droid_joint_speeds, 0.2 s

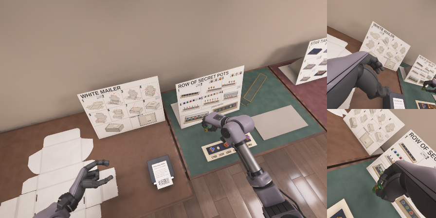R joints -4 25 107 36 -66 -19, 454 -344 118, 1 0 -100, 91 42 0, 11, tips 15 35 124, 22 62 125, 5 60 125, -12 43 56, -28 40 51. L joints -26 23 135 51 -52 52, 369 170 237, 8 -90 -43, -95 -20 23, 48, tips 15 -16 124, 23 -78 126, 5 -78 125, -11 -40 66, -27 -37 59. Torso joints 581. Base. Head -17 60. Camera 223 -20 877, 47 -15 -87, -30 -96 0

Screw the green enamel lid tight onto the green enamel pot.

[0.03, 0.08, 0.05, 0.22, -0.14, -0.20, 1.00, 0.000, 0.000, 0.000, 0.000, 0.000, 0.000, 0.000, 0.000, 0.000, 0.000, 0.000, 0.000, 0.000, 0.000, 0.000, 0.00, 0.00, 0.00, 0.00, 0.00, 0.00, 0.50, 0.000, 0.000, 0.000, 0.000, 0.000, 0.000, 0.000, 0.000, 0.000, 0.000, 0.000, 0.000, 0.000, 0.000, 0.000, 0.000, 0.000, 0.000, 0.00, 0.00, 0.00]
